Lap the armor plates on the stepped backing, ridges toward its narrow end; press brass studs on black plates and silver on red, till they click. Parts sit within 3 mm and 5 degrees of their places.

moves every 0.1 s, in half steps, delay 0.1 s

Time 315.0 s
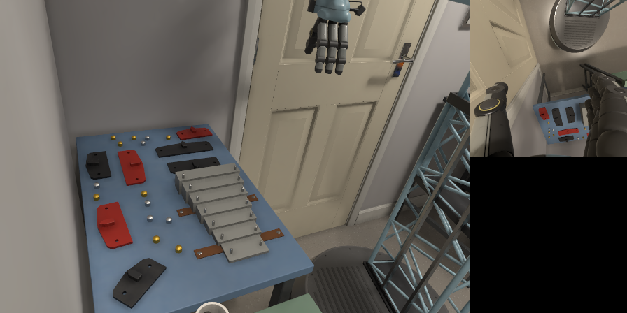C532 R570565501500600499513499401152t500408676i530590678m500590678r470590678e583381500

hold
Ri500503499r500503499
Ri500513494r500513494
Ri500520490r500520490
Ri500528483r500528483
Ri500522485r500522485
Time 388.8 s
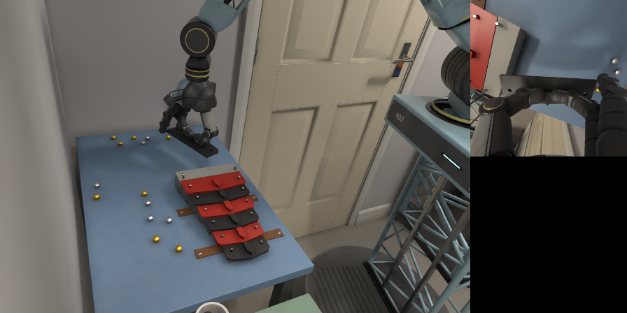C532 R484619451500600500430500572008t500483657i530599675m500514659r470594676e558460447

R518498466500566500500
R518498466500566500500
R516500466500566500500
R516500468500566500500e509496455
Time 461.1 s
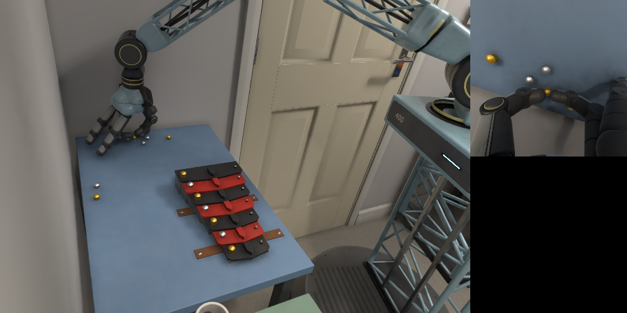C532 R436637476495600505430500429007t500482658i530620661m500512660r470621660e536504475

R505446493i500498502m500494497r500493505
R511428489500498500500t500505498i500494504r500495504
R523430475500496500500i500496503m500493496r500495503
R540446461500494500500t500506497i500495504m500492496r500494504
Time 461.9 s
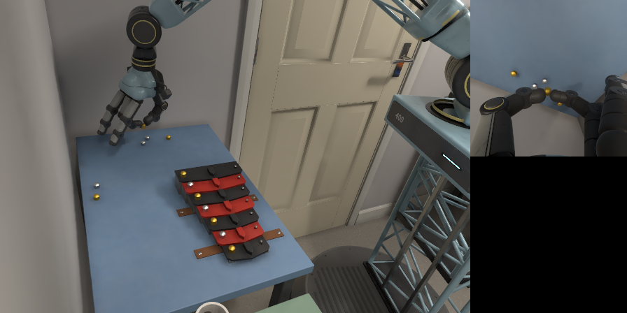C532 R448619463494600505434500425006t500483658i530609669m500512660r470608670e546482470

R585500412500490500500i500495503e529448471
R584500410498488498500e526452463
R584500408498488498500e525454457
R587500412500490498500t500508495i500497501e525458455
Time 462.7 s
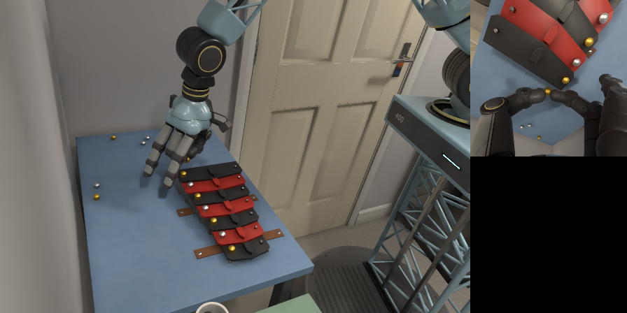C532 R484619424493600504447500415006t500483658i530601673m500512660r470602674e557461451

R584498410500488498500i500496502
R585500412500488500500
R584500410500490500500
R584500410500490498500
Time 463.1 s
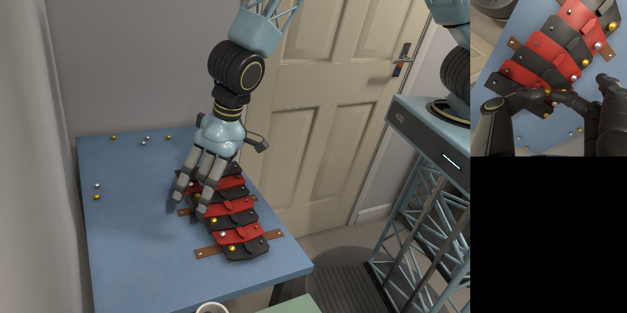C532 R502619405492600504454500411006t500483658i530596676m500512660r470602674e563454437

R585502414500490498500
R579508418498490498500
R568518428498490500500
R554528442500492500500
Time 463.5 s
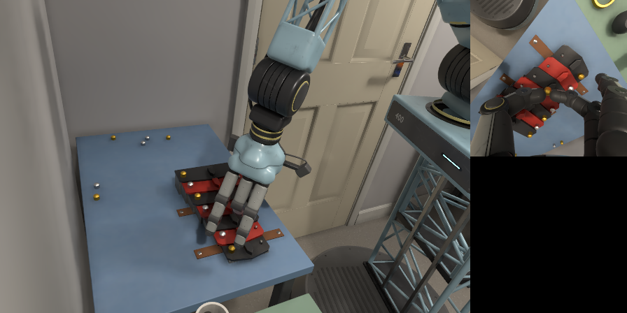C532 R520620386492600503461500408006t500483658i530596676m500512660r470602674e568450423

R538528461500494498500
R522524477e490514479
R509516493e491510491
R504508498e494506497
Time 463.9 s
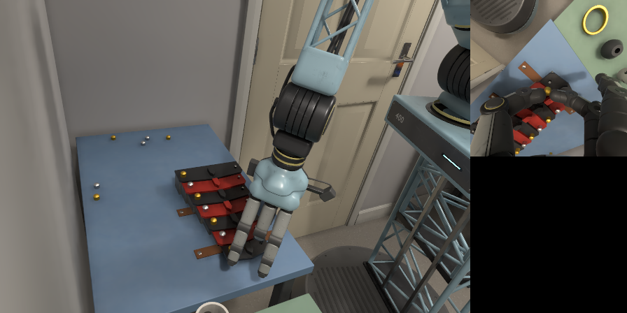C532 R529625377493600503465500406006t500483658i530596676m500512660r470602674e568452413

Re496502500
hold
hold
R500500500
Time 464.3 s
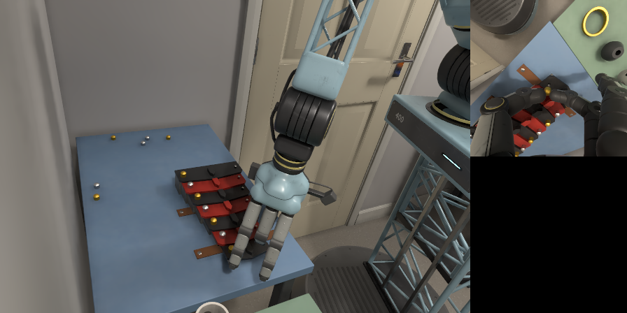C532 R529626376493600503465500406006t500483658i530596676m500512660r470602674e567453413

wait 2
R496508498
R494514497
R496518496
R498516498
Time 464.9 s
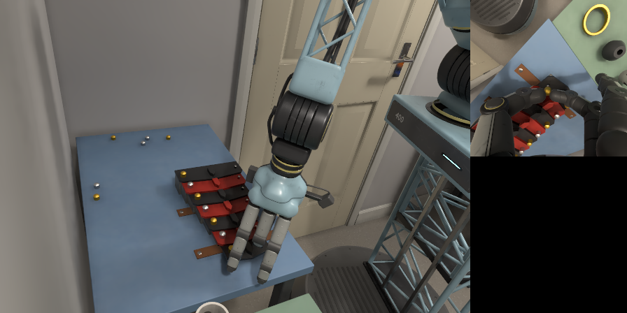C532 R528629376493600503465500406006t500483658i530596676m500512660r470602674e566454412

R498514500
R498512502
R500510502
R502508500
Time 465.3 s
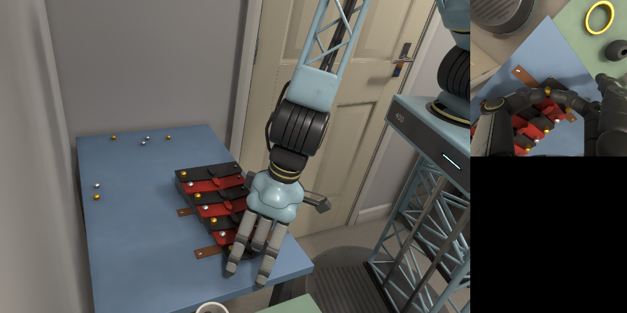C532 R528632376493600503465500406006t500483658i530596676m500512660r470602674e564456410

R500508500
hold
hold
Rt500510494i500501499m500485492r500500499
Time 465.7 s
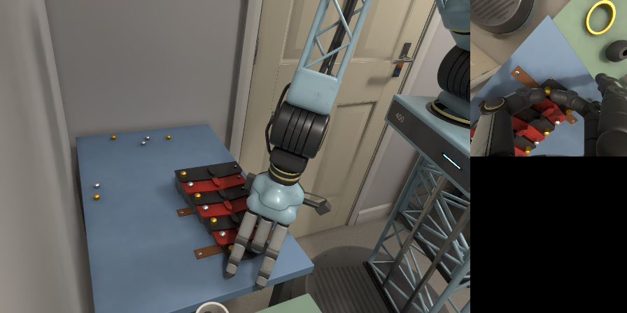C532 R528632376493600502465500406006t500483658i530596676m500512660r470602674e564457409

R500504500t500515490i500502498m500477485r500501499
R500510500t500519488i500501499m500472481r500500499
R500516500m500472480r500496502
R500522500t500519488i500499501r500495502
R498526500i500498501m500471480r500494503
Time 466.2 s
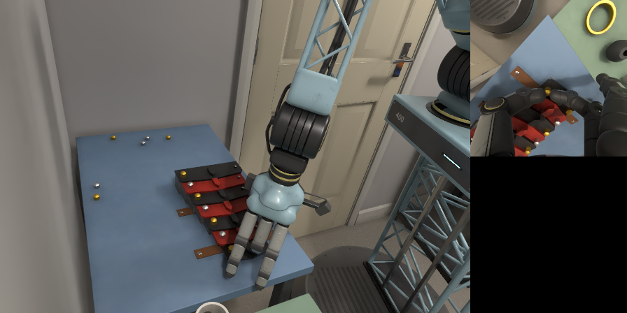C532 R528633376493600502465500406006t500483658i530597675m500512660r470601674e563457409

R498526498
hold
R498514500
R500506500
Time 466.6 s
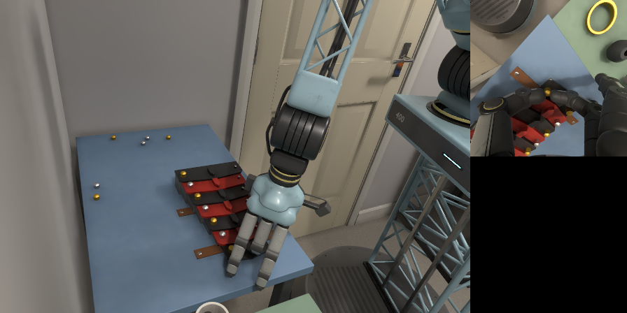C532 R528633376492600503465500406007t500483657i530595676m500513659r470595676e563458408

R500500500
R500496500
hold
hold
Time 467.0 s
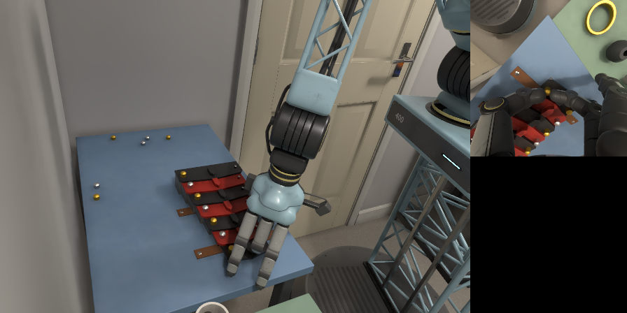C532 R528633376493600503465500406006t500483658i530595676m500512661r470595676e564457409

R498498500
hold
Rt500515491m500477485
R498500500t500505497m500491495
R500502500t500499500m500501500
hold
R498498500t500499500
R498486500t500498500m500502500
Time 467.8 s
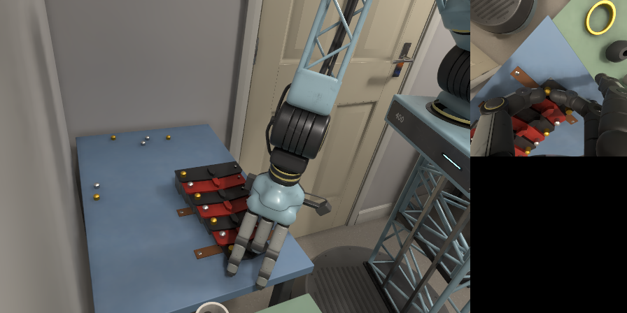C532 R528633376493600503465500406006t500483658i530595676m500512661r470595676e564457409

R500472500t500496500m500504500
R496458502500498500500t500494500i500510495m500508500r500510495
R487452506500494500500t500493500i500519489m500509500r500517491
R469464512500488500500t500495499i500520488r500517490
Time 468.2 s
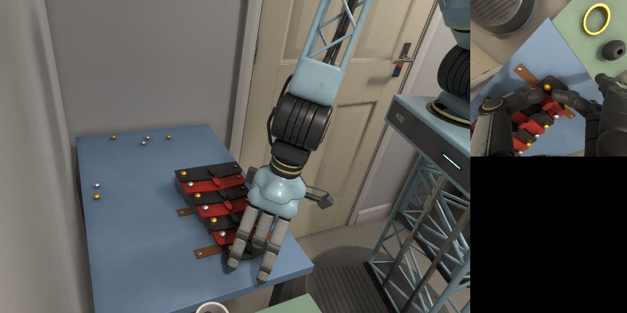C532 R528627376493600503466500406013t500479659i530597675m500516661r470597676e566454413

R450482520500484502500t500498499i500518488r500516489
R427496529500476502500i500512491r500513490
R409500535500470502500i500508494m500500499r500511491
R396502542500466502500i500505496e452538576
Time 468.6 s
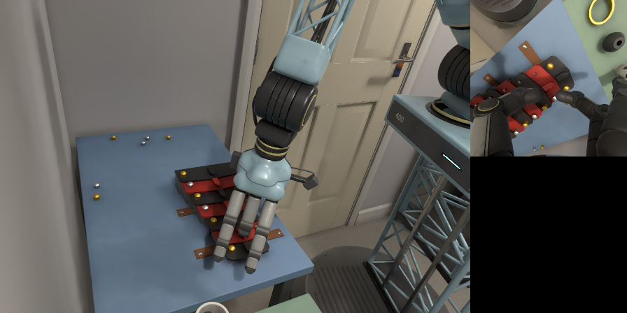C532 R517622380491600502478500402024t500475658i530620661m500523661r470617663e564453422

R390500543500466502500r500504497e453542578
R390500543500466504500e456544575
R390500543500466504500e458548571
R390500543500466504500
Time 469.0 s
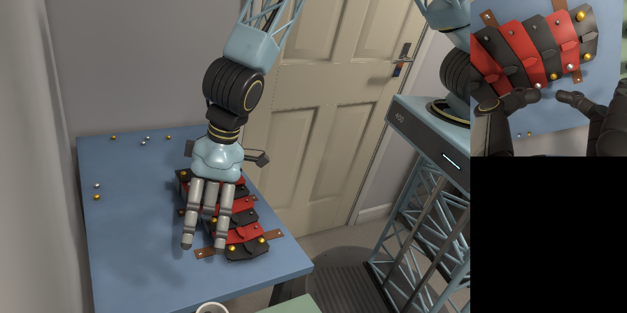C532 R494622389490599500504500400024t500475658i530625657m500522660r470625657e554462439

R388500543498466504500
R390502543498464504500
R390502545498464504500
R388500543498466504500
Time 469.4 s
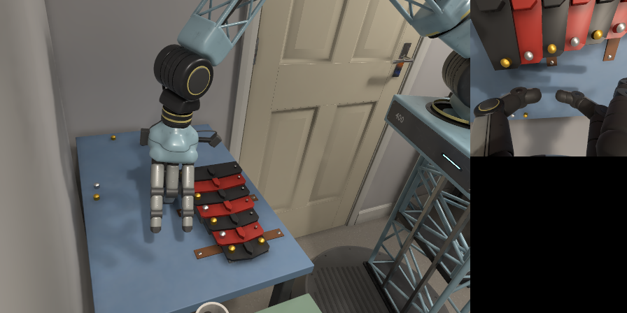C532 R471622398489599496530500404024t500475658i530625657m500522660r470625657e546475454

R388500541498466504500
R392504541498466504500
R398508540498466504500
R411518532498470504500
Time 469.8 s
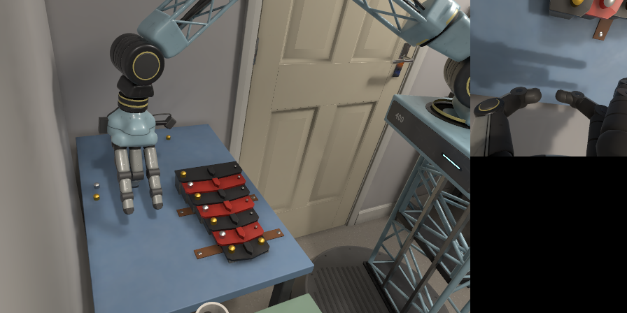C532 R447622407489599492553499415024t500475658i530625657m500522660r470625657e538492465

R429528526500476504500
R452530518500484504500e479560506
R471524509500490502500
R488516503
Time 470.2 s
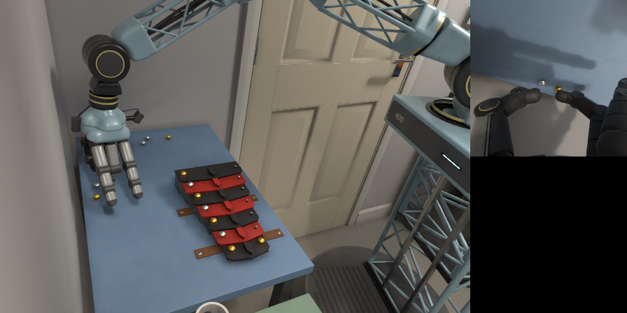C532 R431627413489599489568499427024t500475658i530625657m500522660r470625657e532508467

R498508498
hold
R500500500500500502500
R500500500
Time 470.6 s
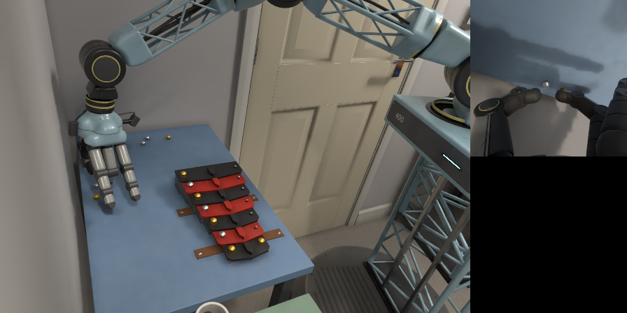C532 R429630414489599489570500428024t500475658i530625657m500522660r470625657e531511467

hold
hold
R498508500m500499500
R496518502t500503499i500498501m500495498r500498501
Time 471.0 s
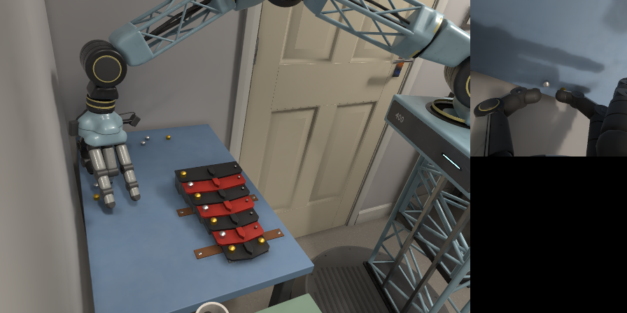C532 R429630414489599489570500428024t500475658i530625657m500522660r470625657e531511468

R496522502t500501500i500499500m500499500r500500499
R496520500t500503499i500499501m500496498r500499501
R498520500t500500501i500502498m500501501r500502498
R500518500t500501501m500500501
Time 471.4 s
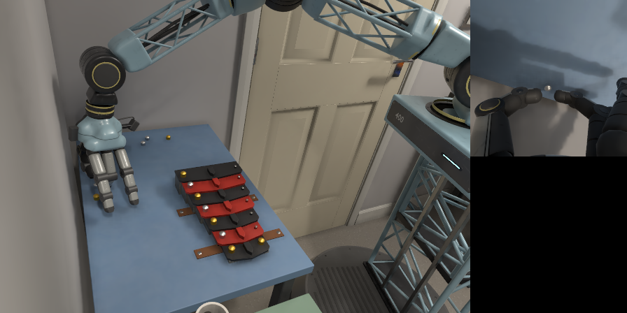C532 R428634414489599489570500428020t500477657i530623658m500520659r470624657e530514467

R500512500t500504501m500497502
R500506500t500505500m500496501
Rt500505500m500495500
Rt500504500m500495500
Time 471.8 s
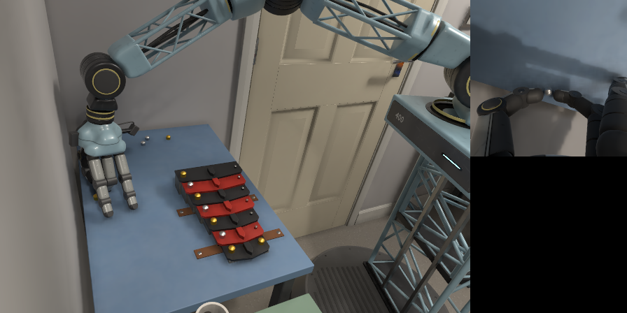C532 R428637414489599489570500428014t500480658i530620661m500517660r470620661e530516467

Rt500504500m500495500
Rt500504500m500495500
Rt500500499i500505496m500498499
Rt500502498i500503498m500495497r500503497
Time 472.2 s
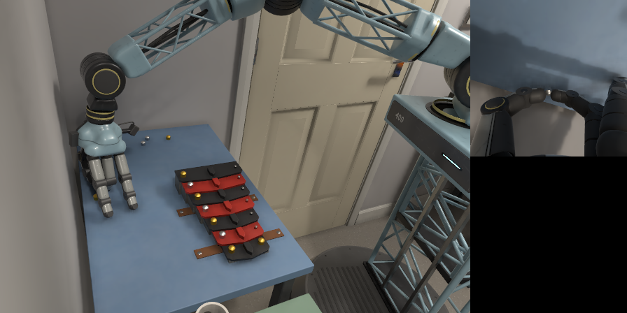C532 R428637414489599489570500428007t500483659i530620661m500513661r470619662e530516467

R500500500i500500499r500501499
R502488498t500504498i500498502m500494497r500500499
R504472498i500495504r500501500
R508448497500502500500i500492506m500493497r500501500
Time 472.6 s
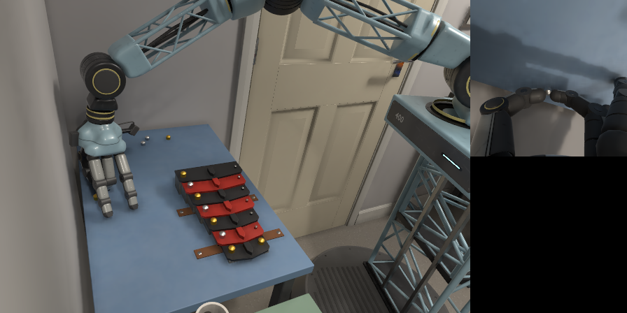C532 R428636414489599489570500428006t500483658i530620661m500512660r470617664e530515467

R516434496500506500500t500505497i500494505r500500499
R533440490500514500500i500494504m500492496r500498502
R556458483500522498500t500506497i500495503m500491496r500497503
R582480477500532498500t500507496i500497502m500490495r500499501e534420496
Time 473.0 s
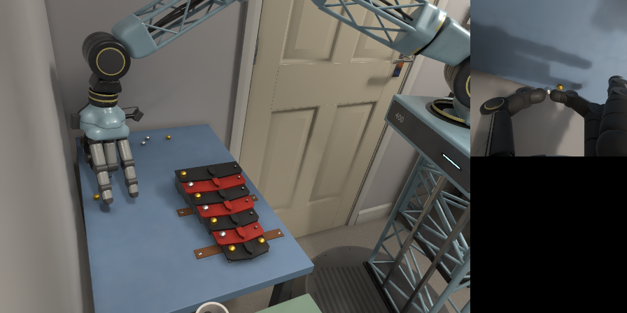C532 R432624413488599490566500425006t500483658i530614666m500512660r470614666e534504467

R603492470500540500500i500494504r500498502e538410484
R617498467500544500500t500508496i500493504m500489494r500497502
R622498462500546498500t500508495m500488493r500497502
R624500462500546498500i500495503r500498502
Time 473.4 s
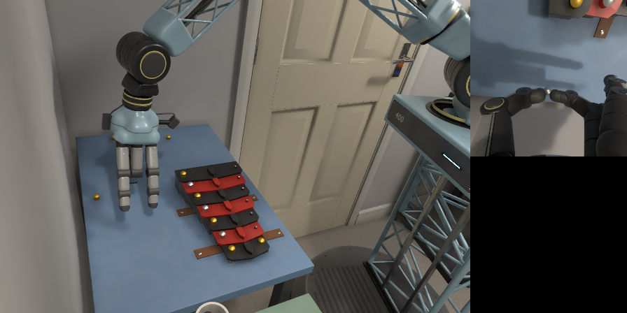C532 R453621407485599493542500409006t500483658i530606671m500512660r470611668e542484463

R625500464500546498500i500494503
R625500464500546498500
R623498464500544498500r500498501
R619498464500544498500i500496501r500496502
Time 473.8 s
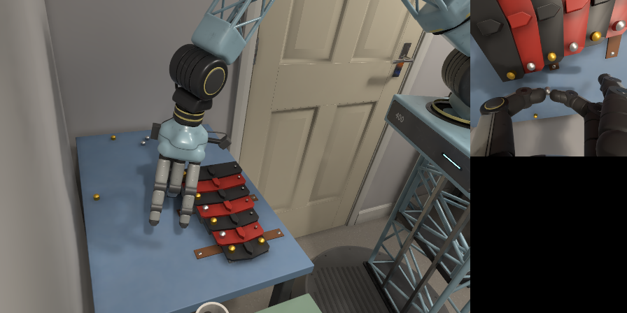C532 R480621399483599498509500400006t500483658i530599674m500512660r470608670e552465446

R615500465500542498500
R611500465500540498500i500497501r500495503
R605500468502540498500r500495503e550466424
R595504471502538498500
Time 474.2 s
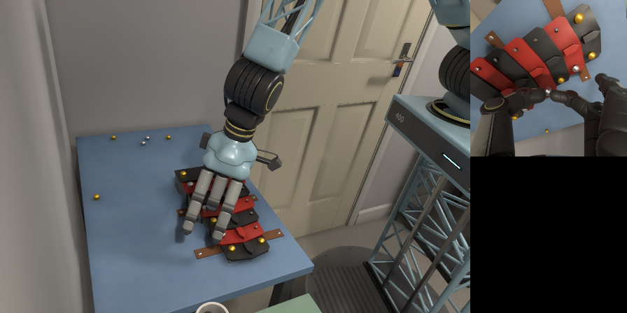C532 R505621391484599503477499403006t500483658i530595676m500512660r470604672e564454426

R584510474500534498500
R566514480500526498500
R543516487500518498500
R521514494500510500500
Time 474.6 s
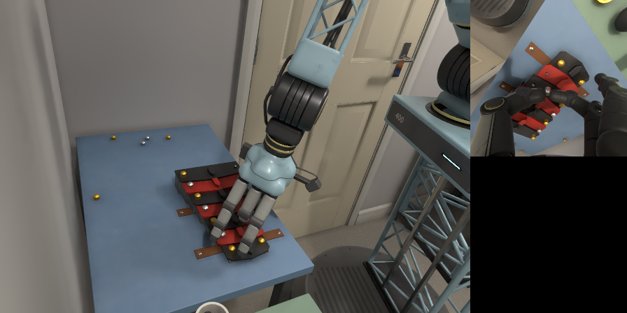C532 R523623386485599507453499411006t500483658i530594676m500512660r470600674e572449411

R508508497
R502502500502500498500
hold
hold
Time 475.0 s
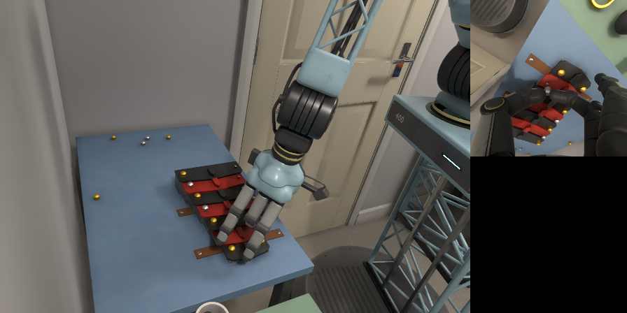C532 R526625385486599508449500414006t500483658i530594676m500512660r470600675e572450408

hold
hold
hold
R500506500
R500512500
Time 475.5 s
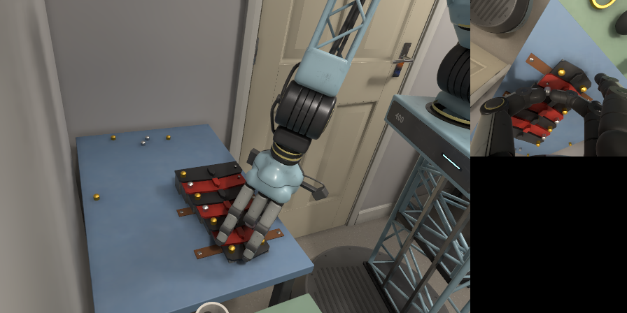C532 R526625385487599508450500414006t500483658i530594676m500512660r470600675e572450408

R500516502
R500518502
R502516500
R500512498
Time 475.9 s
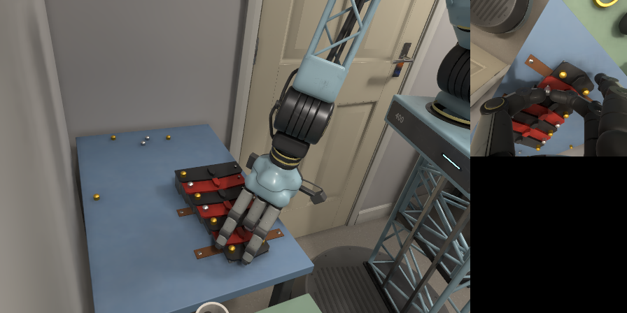C532 R526628385487599508450501414006t500483658i530594676m500512660r470600675e570452406

R500510500
R500508502
R500506500
hold
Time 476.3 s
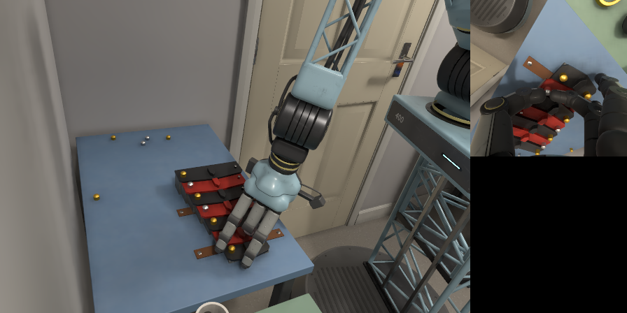C532 R526631385487599508450500414006t500483658i530594676m500512660r470600675e569454404

hold
Rt500510494i500502499m500485492r500501499
R500504500t500516490i500504499m500477485r500502499
R500510500t500519487i500503499m500472480r500501499
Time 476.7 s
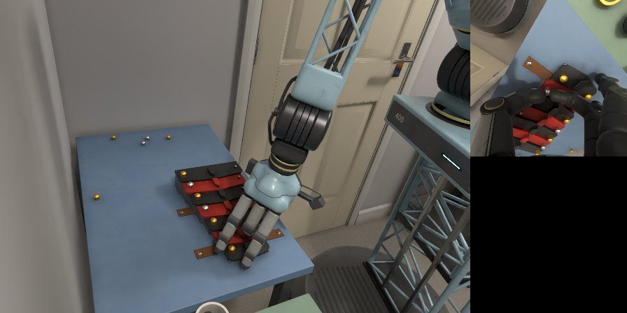C532 R526631385487599508450500414006t500483658i530594676m500512660r470600675e569454404

R500516500i500500501r500499500
R500520500i500498501m500471480
R500524500t500519488i500497501r500497501
R500524500i500499500r500496502
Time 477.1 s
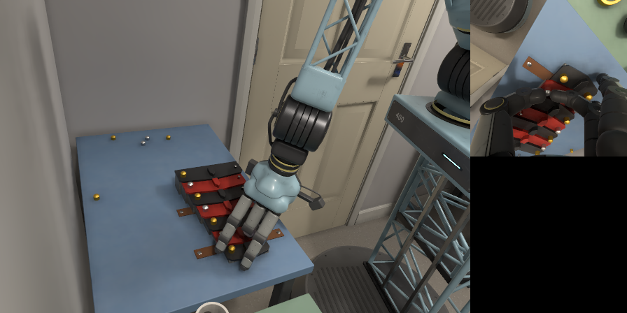C532 R526631385487599508450500414006t500483658i530597676m500513660r470600674e569455403

hold
R500514500t500519489i500499500r500497501
R500504500
R500498500
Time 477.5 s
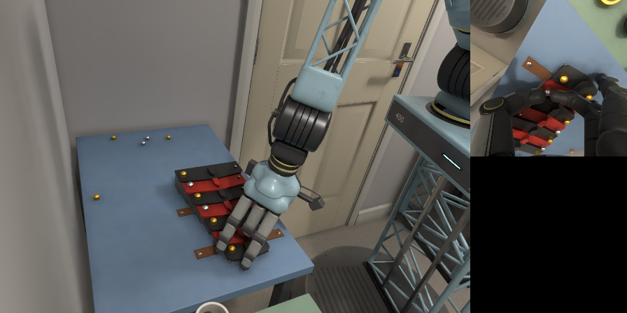C532 R526631385487599508450500414006t500483657i530595676m500512660r470595676e569455403

R502494500
R502494500498500502500
hold
hold
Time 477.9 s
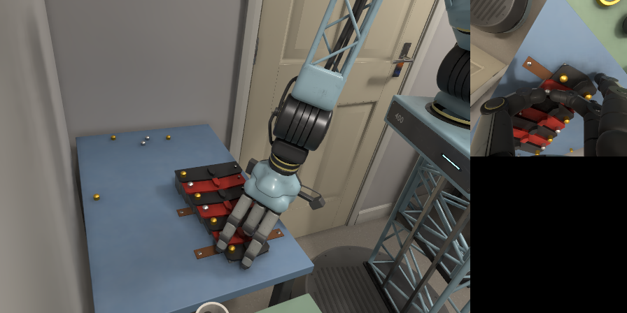C532 R526631385486599508450500414005t500483659i530594676m500512661r470595676e569454403

Rt500519487i500501500m500471478
R500498500t500515490m500477484
R500500500t500505497i500499500m500491495
Rt500499500i500499500m500500501
Rm500501500
R500498500t500499500
R500486502t500498500m500502500
R500474502t500496500m500504500
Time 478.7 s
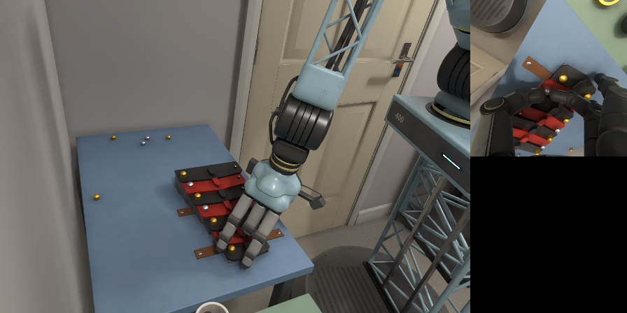C532 R526630385486599508450499414007t500482659i530594676m500512661r470595676e570454403

R496462502500498500500t500494499i500512494m500508499r500511494
R486458502500494500500t500492499i500520489m500510499r500520489
R467472508500488498500t500495499m500507499r500520488
R447488512500480498500t500498500i500518488r500518488
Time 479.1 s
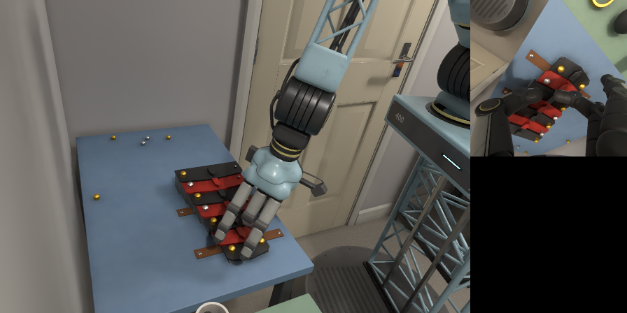C532 R524622385485599507453499412022t500476658i530607669m500521660r470609669e573449409

R421500517500470500500i500513490r500512491
R402500519500462500500r500508494
R388500523500460500500i500505496
R382500526500458500500i500503498e440548589
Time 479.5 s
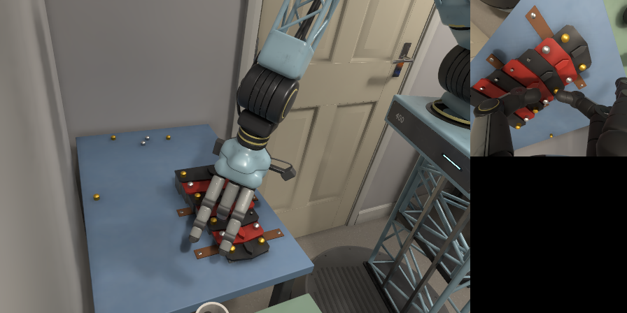C532 R506622389485599504475500403025t500475658i530622659m500523660r470624658e565453422

R382500524500458502500r500500499e442554589
R380500526498458502500e445558585
R380500526498458502500r500502498e449564578
R382500524498458502500r500503497
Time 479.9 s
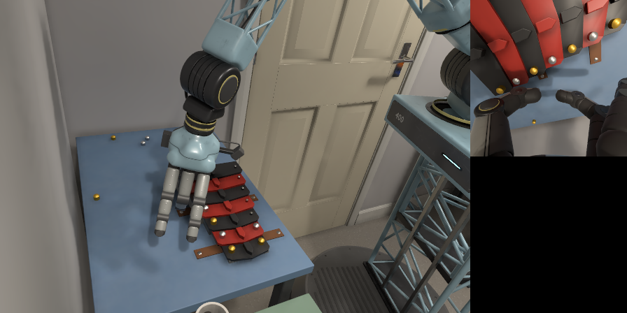C532 R480622394485599499506500400025t500475658i530625657m500523660r470620661e552465441

R382500524500458502500r500503497
R382502524500458502500r500505496
R384504521498458502500
R390508523498458502500r500505496
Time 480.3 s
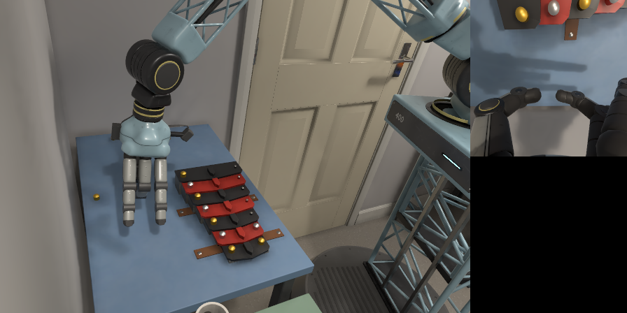C532 R455622400486599494537500407025t500475658i530625657m500523660r470621661e542482456

R406518519500464502500r500504496
R423528515500470502500r500502498
R448530506500478502500
R468526506500488502500
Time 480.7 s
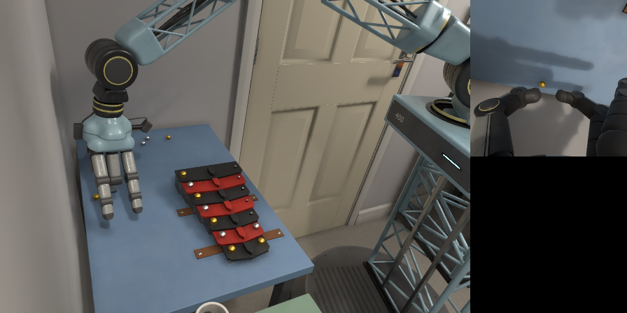C532 R435626404488599490560499420025t500475658i530625657m500523660r470625657e533501462

R488516499
R498508498500498502500
hold
hold
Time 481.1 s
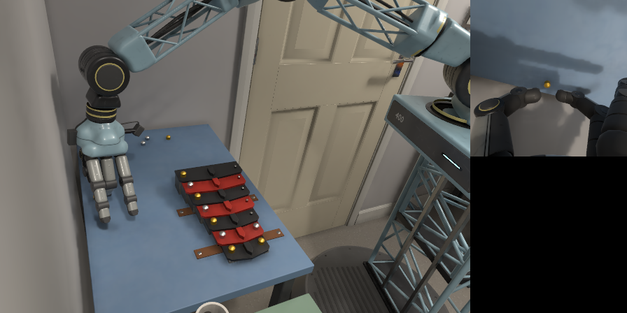C532 R433630404488599490563499422025t500475658i530625657m500523660r470625656e531507461

hold
hold
hold
R498508498t500501499m500499499e498510502
R496518496500502502500t500503498i500498501m500495498r500497503e494516501
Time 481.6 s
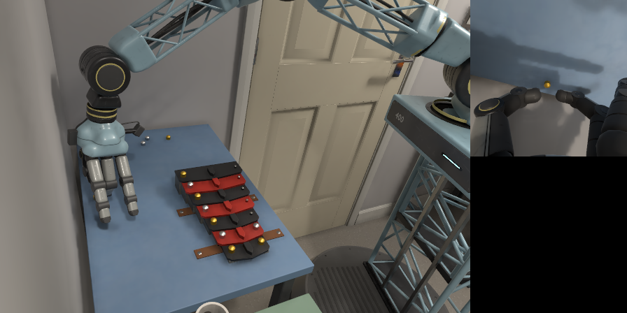C532 R433630404488599490563500422025t500475658i530625657m500523660r470625656e531507461

R496522498t500501499i500500499m500499499r500499500e494516499
R498520498t500503499i500498502m500496499r500497503e496512496
R500520500t500505498i500494505m500492497r500495505
R500518500t500500501i500501499m500500501r500503497
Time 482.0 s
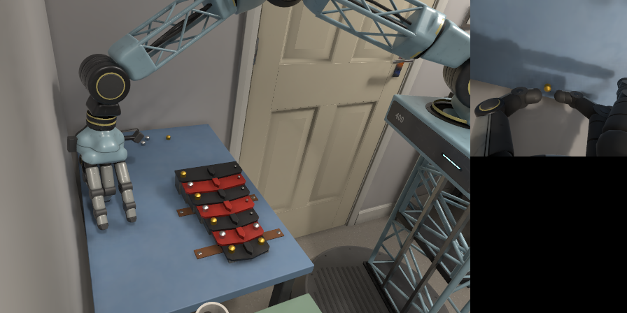C532 R432634404487599490562500422019t500477657i530624658m500519659r470621660e530510461

R500512500t500502501m500499502
R500506500t500503501i500505496m500498502
Rt500504501m500496501
Rt500505500m500495500
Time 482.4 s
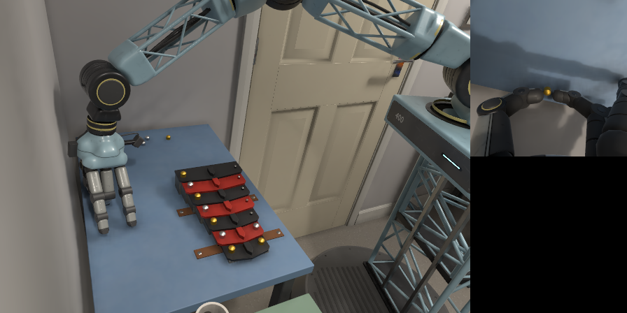C532 R432637404487599490562500422013t500480658i530625656m500516660r470624657e529512461

Rt500505500m500495500
Rt500504500m500495500
Rt500500499m500498499
Rt500502497i500497503m500494496r500496504
